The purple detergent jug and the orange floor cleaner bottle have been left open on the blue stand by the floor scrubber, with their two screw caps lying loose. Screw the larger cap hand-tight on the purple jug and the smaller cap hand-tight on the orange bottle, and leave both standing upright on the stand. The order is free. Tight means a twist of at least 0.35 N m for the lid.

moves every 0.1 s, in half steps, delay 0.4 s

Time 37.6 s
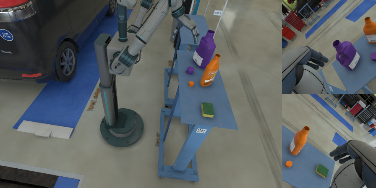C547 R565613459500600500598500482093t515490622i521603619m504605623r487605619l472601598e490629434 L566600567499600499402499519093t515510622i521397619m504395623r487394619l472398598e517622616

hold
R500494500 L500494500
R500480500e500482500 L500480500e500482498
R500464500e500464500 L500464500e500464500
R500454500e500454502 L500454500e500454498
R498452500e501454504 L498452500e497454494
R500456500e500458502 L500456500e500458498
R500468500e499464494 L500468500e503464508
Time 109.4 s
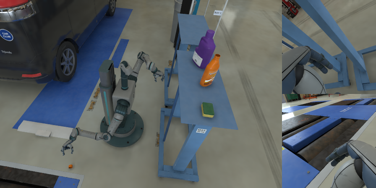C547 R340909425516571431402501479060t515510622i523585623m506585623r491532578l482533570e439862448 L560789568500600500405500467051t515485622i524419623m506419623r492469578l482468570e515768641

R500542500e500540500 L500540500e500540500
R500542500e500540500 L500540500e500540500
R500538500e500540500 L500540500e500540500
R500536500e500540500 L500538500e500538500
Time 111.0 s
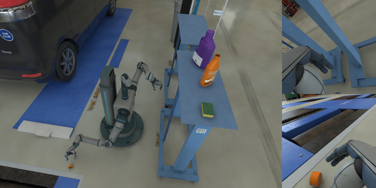C547 R340941425516571431402501479060t515510622i523585623m506585623r491532578l482533570e439895448 L560821568500600500406500467051t515485622i524419623m506419623r492469578l482468570e515801640

R496510493500498500500
R491522487501496502500
R486532478501494502500
R484540472498492501500
R491542468498494501500
R498542468
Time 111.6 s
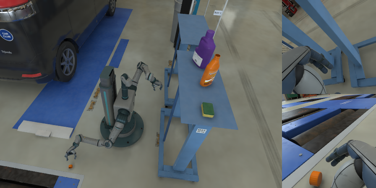C547 R340942424516571431402501478060t515510622i523585623m506585623r491532578l482533570e439895448 L560821568500600500405500467051t515485622i524419623m506419623r492469578l482468570e515802640

R503536467501498502500
R506528472
R506522480
R505516485
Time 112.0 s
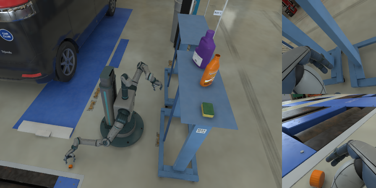C547 R337950419519570432404500473060t515510622i523585623m506585623r491532578l482533570e433894451 L560821568500600500405500467051t515485622i524419623m506419623r492469578l482468570e515802640

R502508492
hold
hold
hold
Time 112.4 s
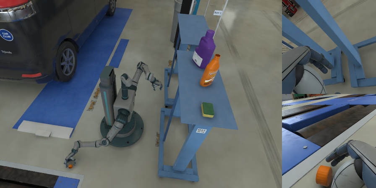C547 R338956413519571432404500472060t515510622i523585623m506585623r491532578l482533570e432893451 L560821568500600500405500467051t515485622i524419623m506419623r492469578l482468570e515802640

R501498502t500504500i500497500m500495500
R499498503
Rt500504500m500495500
Rt500503500i500498500m500495500
Ri500497500m500495500
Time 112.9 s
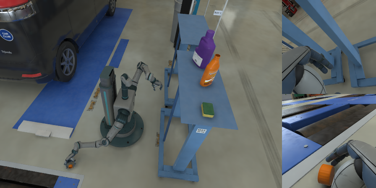C547 R338957412519571432404500473060t515510622i523585623m506585623r491532578l482533570e431893451 L560821568500600500405500467051t515485622i524419623m506419623r492469578l482468570e515802640

Rt500497500m500495500
Rm500495500
Ri500497500m500495500
Rm500495500
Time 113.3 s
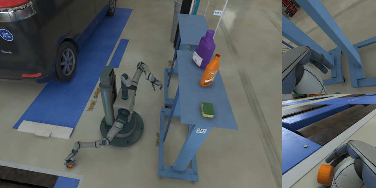C547 R338957412519571432404500473052t515514622i523582623m506579623r491532578l482533570e431893451 L560821568500600500405500467051t515485622i524419623m506419623r492469578l482468570e515802640

Rm500496500
Ri500495500m500496500
Ri500494500m500496500
Ri500493500m500496500
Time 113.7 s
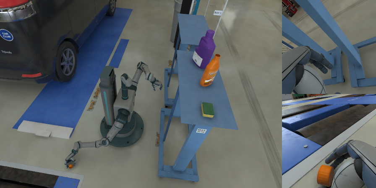C547 R338957412519571432404500473049t515512622i523579623m506573623r491532578l482533570e431893451 L560821568500600500405500467051t515485622i524419623m506419623r492469578l482468570e515802640

Ri500493500m500496500
Ri501493500m500496500
Ri500493500m500495500
Ri500493499m500495500
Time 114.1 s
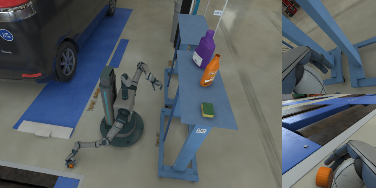C547 R338957412519571432404500473045t515511622i523574623m506567623r491532578l482533570e431893451 L560821568500600500405500467051t515485622i524419623m506419623r492469578l482468570e515802640

Ri500493499m501500500
Rm500501500
Ri500499500
Rt500509499m500494498r500499498l501500499
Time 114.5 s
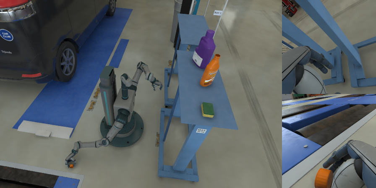C547 R338957412519571432404500473039t515511622i524566623m506563623r491532578l482533570e431893451 L560821568500600500405500467051t515485622i524419623m506419623r492469578l482468570e515802640

Rt501515498i499496499m500491497r500499496l501499496
Rt500510499i499497499m500493498l502499496
Rt500510498i499494498m499492497r500499496l502499496
Rt499511498i498492498m499490496r500499496l502499496
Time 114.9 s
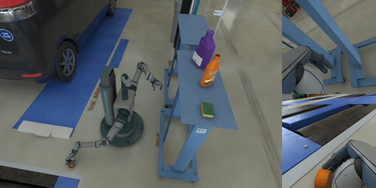C547 R338957412519571432404500473037t515510622i524561623m506563623r491532578l482533570e431893451 L560821568500600500405500467051t515485622i524419623m506419623r492469578l482468570e515802640

R500498500t500512498i499491498m499489496r500499496l501499496
R500488500t499513497r500499496l501499496
R500474500r500499496l500499496
R498460501t499514497r500499496
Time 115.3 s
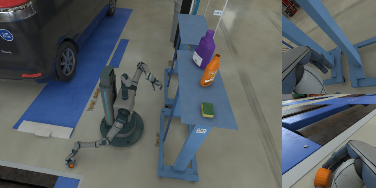C547 R338957412519571432404500473034t516514622i524563623m507563623r492531575l483532567e431893451 L560821568500600500405500467051t515485622i524419623m506419623r492469578l482468570e515802640

R498452501t500515497i498492498m499489495r500499496l500500498
R501456502r500499496l500501498
R500460500t500516497i498491498r500500496
R500470500t500517496m500489495r500500496l500501499
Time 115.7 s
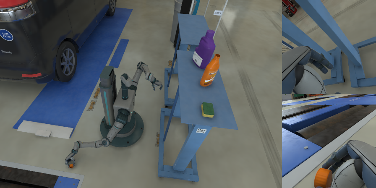C547 R338955412519571432404500473033t516514623i524562623m506562624r492529571l484530561e433893450 L560821568500600500405500467051t515485622i524419623m506419623r492469578l482468570e515802640

R500480500i499490497
R500490500t500518496m500489495r500500497
Rm500488495l501500500
Rt499519496
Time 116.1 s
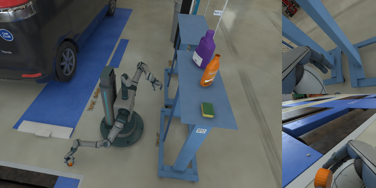C547 R338945412519571432404499473033t516514623i523562623m505562623r492528567l483531558e435893447 L560821568500600500405500467051t515485622i524419623m506419623r492469578l482468570e515802640

hold
hold
R500496500 L500496500
R500490500e502490499 L500490500e500490500
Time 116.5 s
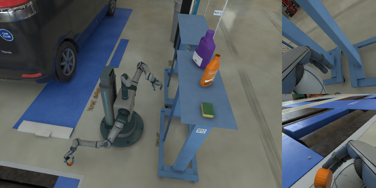C547 R338942412519571432404500473033t516514623i524561622m506562623r492529564l483531557e436892446 L560821568500600500405500467051t515485622i524419623m506419623r492469578l482468570e515802640

R500484500e500482500 L500484500e500482500
R500478500e500476500 L500478500e500476500
R500472500e500472500 L500472500e500472500
R500464500t501520495e500464500 L500466500e500466500
